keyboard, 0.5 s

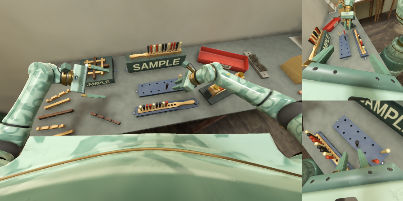R 140 552 371, -53 81 25, 38 -3 92, 30. L -212 437 303, 89 44 9, -10 38 -92, 110. Camera 678, 0 90 45, 100 0 0

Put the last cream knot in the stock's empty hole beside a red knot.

R> d48 f21 w94 e15
